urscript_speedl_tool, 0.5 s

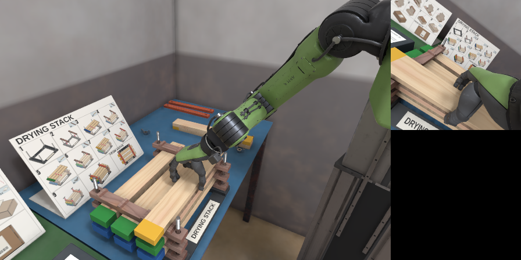R -9 469 520, 0 100 -2, -88 1 47, 68, tips 15 5 125, 24 88 125, 7 88 125, -10 41 64. Base. Camera 609, 1 50 87, 100 -3 0

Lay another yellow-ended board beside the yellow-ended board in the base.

speedl(in_tool([0.001, 0.006, -0.050, -0.08, -0.01, -0.04]), a=5)
rq_move(72)
set_thumb([0.000, 0.000, 0.000])
set_index([0.000, 0.000, 0.000])
set_middle([0.000, 0.000, 0.000])
set_ring([0.000, -0.002, 0.002])
set_base([0.000, 0.000, 0.000])
